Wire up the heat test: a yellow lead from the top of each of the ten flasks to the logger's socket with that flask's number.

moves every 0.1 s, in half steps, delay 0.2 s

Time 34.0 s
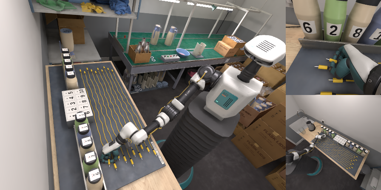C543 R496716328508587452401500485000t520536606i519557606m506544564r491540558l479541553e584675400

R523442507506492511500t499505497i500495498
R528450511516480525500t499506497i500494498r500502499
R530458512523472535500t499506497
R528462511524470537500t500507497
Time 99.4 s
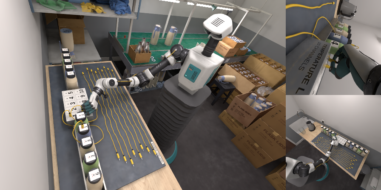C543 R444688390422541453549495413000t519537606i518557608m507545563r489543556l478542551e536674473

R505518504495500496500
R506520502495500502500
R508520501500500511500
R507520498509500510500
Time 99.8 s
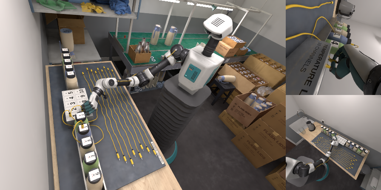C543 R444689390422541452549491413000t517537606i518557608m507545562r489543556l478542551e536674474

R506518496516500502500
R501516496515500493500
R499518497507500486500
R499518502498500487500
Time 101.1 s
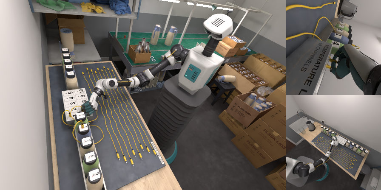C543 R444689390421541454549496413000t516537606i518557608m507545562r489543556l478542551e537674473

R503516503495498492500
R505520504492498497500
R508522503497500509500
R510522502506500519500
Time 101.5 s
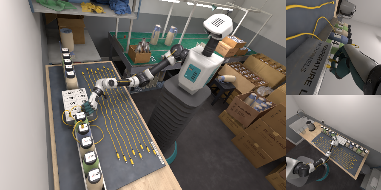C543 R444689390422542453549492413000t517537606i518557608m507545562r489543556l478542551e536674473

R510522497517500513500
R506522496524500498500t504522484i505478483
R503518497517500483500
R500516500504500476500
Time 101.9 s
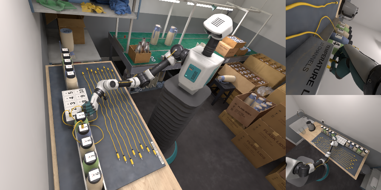C543 R444690389419535454549499413000t517537606i518557608m507545562r489543556l478542551e538675473

R501516503496500488500
R505516504492500504500
R505516504495502507500
R506516502
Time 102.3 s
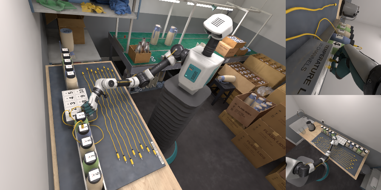C543 R444690389423545455549498413000t516537606i518557608m507545562r489543556l478542551e536673471

hold
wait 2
R504508501
R504500501
R504496501
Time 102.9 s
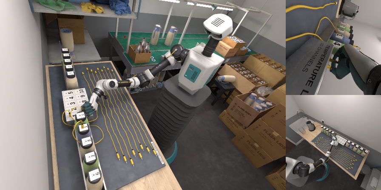C543 R444690389421541455548497413000t516537606i518557608m507545562r489543556l478542551e537674472

R504490501
hold
R504490501499500502500t503519487i504481486
Rt503518488i504481487
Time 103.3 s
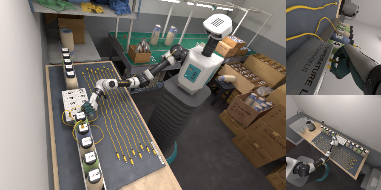C543 R444690389421542455549497413000t517537606i519557608m507545562r489543556l478542551e537674472

Rt503520486i504480485
Rt503522484i505478483
hold
Rt501512493i502487493
R504494501t500499500i500499500
R504496501t500498500i499502500
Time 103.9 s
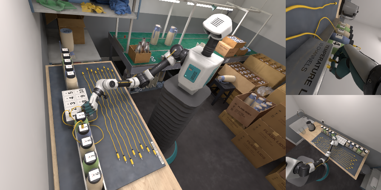C543 R444690389421541455549497413000t518537606i519557608m507545562r489543556l478542551e537675473

R504500501t499495500i498504499
Rt500493501i499507499m500499503r500499502l500499501
R504498499t500494500i499507499m500499506r501497503l501497503
R515494506t500497500i499504499r500499505l501498505
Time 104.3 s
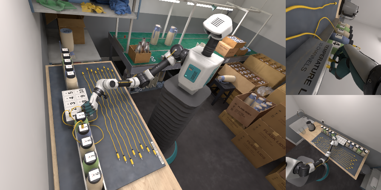C543 R444690390421541455549497413002t518535606i518560609m507545562r489543556l478542551e537675473

R529486513i499500500m500500506r500499503
R534480536501502498500i500499500m499500506r500501505l500500502
R530478564499508497500r500499505l500501503
R516482591498518495500m500500503l500500504
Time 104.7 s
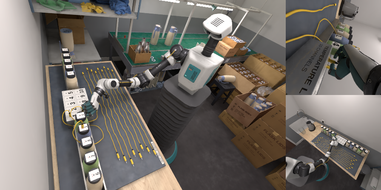C543 R446689391421541455549497413010t518530606i517565608m507544569r490541560l479539555e539676475

R497490607497532490500r500499503l500500503
R481496615496540488500m500500501
R473500614497544486500
R471500613497544486500l501500500
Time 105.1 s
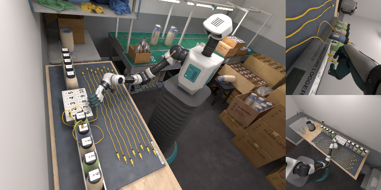C543 R449686409418544465537495407010t518530606i518565608m506544573r490540566l478539559e542681491

R469500612498544489500
R469502614498546489500
R471502615497546486500
R470502617497546486500
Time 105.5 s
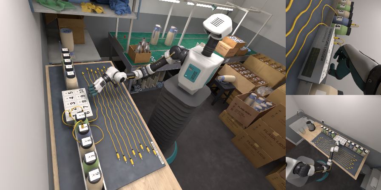C543 R442687434415552490506490401010t518530606i518565608m506544574r490540566l479539559e543680508

R468502616497546486500
R469504614497546486500
R469502614498544487500
R469502614498544487500
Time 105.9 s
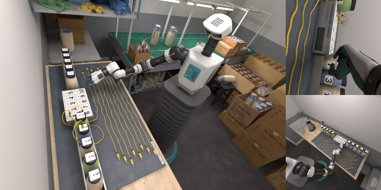C543 R436688459422560515473489404010t518530606i518565608m506544574r490540566l479539559e542673522

R468502616497546486500
R470502617497546486500
R470500617498546489500
R468506616498546487500
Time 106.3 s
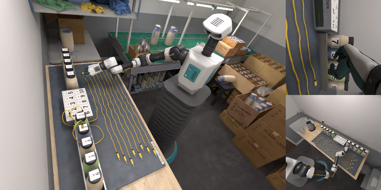C543 R429690484437568536444491418010t518530606i518565608m506544574r490540566l479539559e538663532

R465514613497544486500
R464526591498538489500
R465540560499532491500
R473548526500520494500
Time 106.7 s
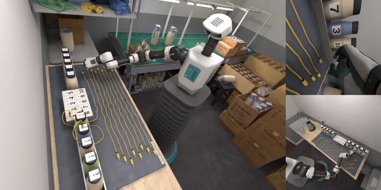C543 R423692509458575552420496440010t518530606i518565608m506544574r490540566l479539559e534657533

R483540500501510498500
R491526490
hold
hold
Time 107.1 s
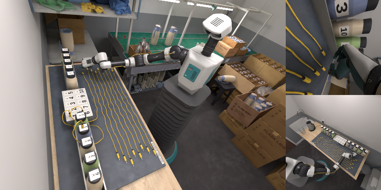C543 R418700518471577557411500454010t518530606i518565608m506544574r490540566l479539559e530663520

hold
hold
hold
hold
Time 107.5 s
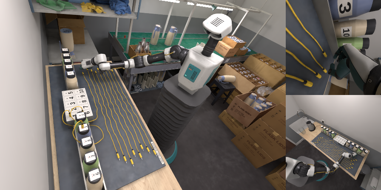C543 R416703517471577557411500455010t518530606i518565608m506544574r490540566l479539559e530664518

hold
R503496497
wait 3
R493508491
R482522485
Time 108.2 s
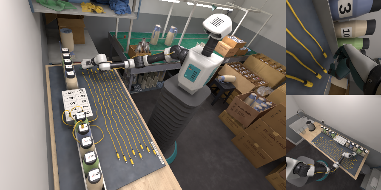C543 R416703517471577557411500455010t518530606i518565608m506544574r490540566l479539559e530664518

R478536479501498498500
R480542480
R488538485500498500500
R498528493
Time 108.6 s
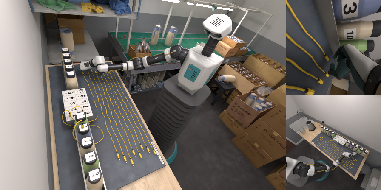C543 R413708515471577557411500454010t518530606i518565608m506544574r490540566l479539559e527664509

R504520499
R508516501
R510514502
R511520500
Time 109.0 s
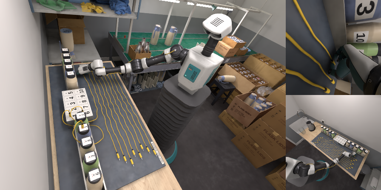C543 R411715512470577557412500453010t517530606i518565608m506544574r490540566l479539559e525663501

Ri500499501
R511520500t501500501i500499501
Rt501504499i501496499m500500499r500500498l500500499
Rt501508498i501493498m500500497r500500497l500500497
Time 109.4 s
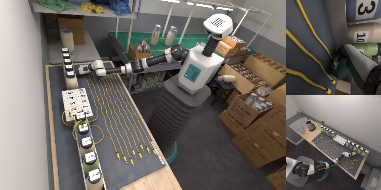C543 R411715513469576557412499453009t517530605i518565607m506544574r490540566l479539559e525663500

Rt502509497i502491497
Rt502509497i502490497m500500497r500500497
Rt502507498i501492498m500500497r500500497l501501498
Ri501492498m500500497l501501498
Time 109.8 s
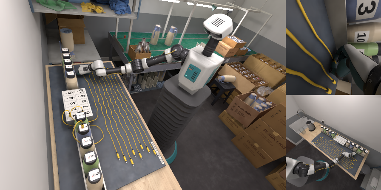C543 R411716512469577556412499453003t517535604i518563605m506544572r490540564l479539557e525663500

Rt502507497i502491497m500500497r500500497l501501498
Rt502508497i502490497m500500497l500500498
Rm500500497r500501497l500500498
R508512501
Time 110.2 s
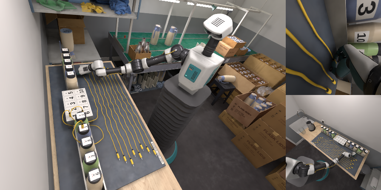C543 R411716512469577556412499453000t517538604i518561605m506544567r490540560l479540554e525663500

R508504501t502509496i502489497m500501497r500501498l500501498
R508494503
R508486503
R511468506t501511494i501488494r499501499l500501499
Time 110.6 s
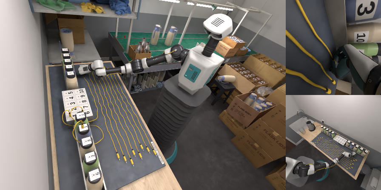C543 R411715512470577556412499453000t518538605i519560606m506544564r490541558l479541552e525663500

R516444508498500499500t501509495i500490495
R529428508491504501500t501506497i500494497m500501499
R543424505483508500500t501505497r500501499
R553426500475510499500t501507496i501493496r500502499
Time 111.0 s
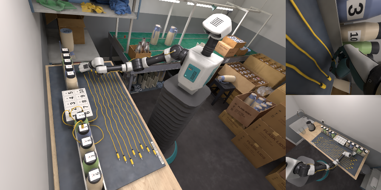C543 R413708514471578556411500454000t518537605i519560607m506545563r490542557l478542551e527664507

R561428467467514498500t501508495i501491495
R565432428460516498500t501510495i501490495r500501500
R561440399456518499500t501511494i502489494
R554448388454520498500t501512494
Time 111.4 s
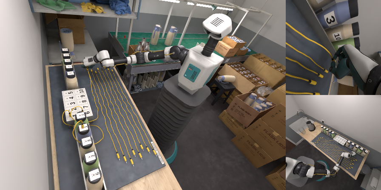C543 R422696512474585545408493460001t518537605i518560607m506546562r490543556l478542551e532659528

R551454384454520498500t501512493i502488493
R548456386454518498500t501511494i502489494
R548458386454518498500t501507496i502492496
R548456386456518499500t500505497i501495497
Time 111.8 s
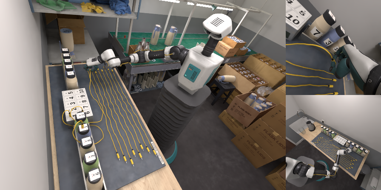C543 R435685486479596516404482479000t518537606i518559607m506546562r490543556l478542551e533658531

R550456386456518499500
R550456386456518499500
R551458384456518499500t501505498
R549458384458518499500
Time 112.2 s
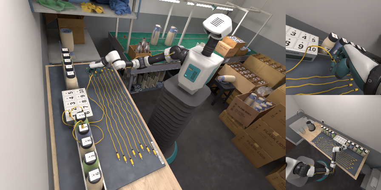C543 R444678464480597490402479496001t517537605i518560607m506546562r490543556l478542551e534667520

R548458388458518499500
R549460388458518499500
R550458386456518499500
R550458386456516499500
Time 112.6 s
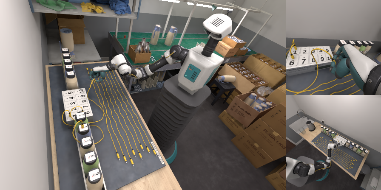C543 R453669440477590464403481515001t518537606i518559607m506546562r490543556l478542551e538678496

R550458386456516499500
R549460388458518499500
R545462399461516501500
R540468414468512501500
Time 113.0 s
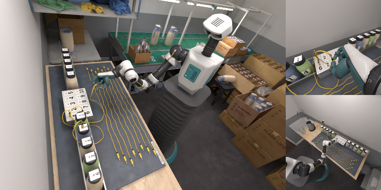C543 R464659412471573438406491534001t518537606i518559607m506546562r490543556l478542551e549682469

R529476438477508500500
R520484458485506499500
R513488477
R507492492497500501500
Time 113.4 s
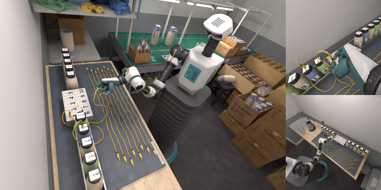C543 R471653395465559427410499543001t518537606i518559607m506546562r490543556l478542551e561680450

R504496499
hold
hold
hold
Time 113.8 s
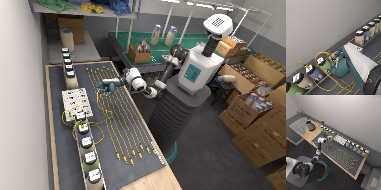C543 R472652393465557426410500543001t518537606i518559607m506546562r490543556l478542551e564679447

hold
hold
R504498501
hold
hold
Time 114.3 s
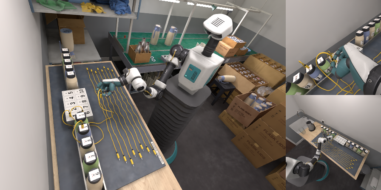C543 R472653393465557426410500543001t518537606i518559607m506546562r490543556l478542551e564679447

hold
Rt499505497i501494497
B500501500
B502508500
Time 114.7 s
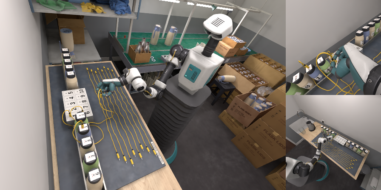C543 R472653394465557426410500543001t518537606i518559607m506546562r490543556l478542551e564679448

B505518500
B507528500
B509538501
B511547501
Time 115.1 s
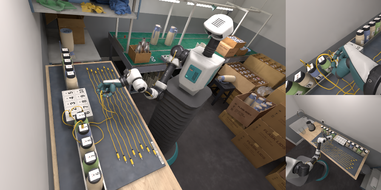C543 R474653390465557426410500543001t516537605i518559607m506546562r490543556l478542551e566679444

R503496497 B513554500
B515559500
B516563501
B515564501
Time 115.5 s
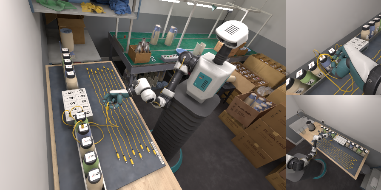C543 R486652370465557426410500543001t516537605i518559607m506546562r490543556l478542551e577679427

B515564501
B515562501
B515559500
B514554500
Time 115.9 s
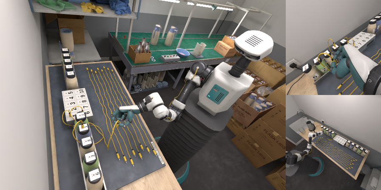C543 R502653345465557426410500543001t516537605i518559607m506546562r490543556l478542551e591679402

B512548501
B510541501
B507531500
B505521500
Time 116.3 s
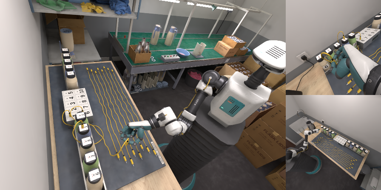C543 R514653324465558426410500543001t516537605i518559607m506546562r490543556l478542551e604679381

B502510500
hold
hold
hold
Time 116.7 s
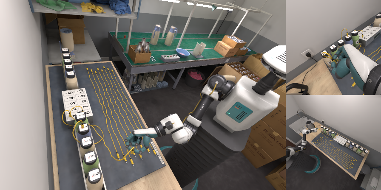C543 R519652317465557426410500543001t516537605i518559607m506546562r490543556l478542551e609679373

hold
hold
Rt501505499
hold
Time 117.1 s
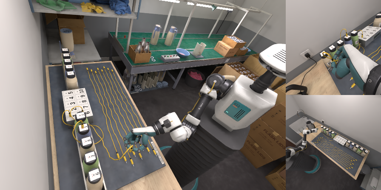C543 R517653319465557426410500543001t516537605i518559607m506546562r490543556l478542551e609679373

hold
hold
hold
hold
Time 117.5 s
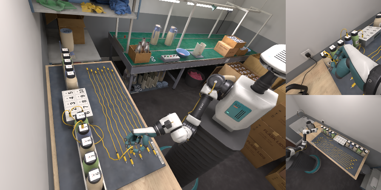C543 R518653318465557426410500543001t517537607i518559607m506546562r490543556l478542551e609679373

hold
hold
hold
hold
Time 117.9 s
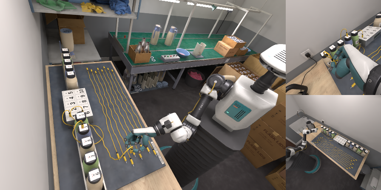C543 R518653318465557426410500543001t517537607i518559607m506546562r490543556l478542551e609679373

hold
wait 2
Rt501506496
R503496499
R489496494500504500500
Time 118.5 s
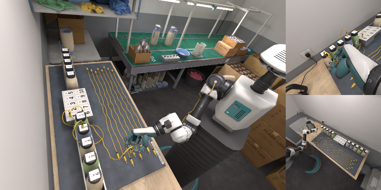C543 R518653318465557426410500543001t517537607i518559607m506546562r490543556l478542551e609679373

R469496486500508500500
R443498475500514500500
R425500468500518500500
R413500459499522502500
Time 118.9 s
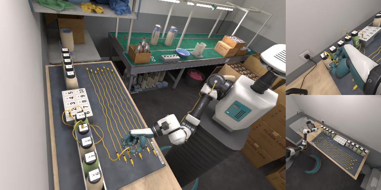C543 R513653316462557427411500546001t517537606i518559607m506546562r490543556l478542551e607678372

R408502455499524502500t500508496i501493497
R418504452500522500500t501509495i502492496
R432508453500518500500t501510494i502491495
R450510456499514502500t502512493i502489494
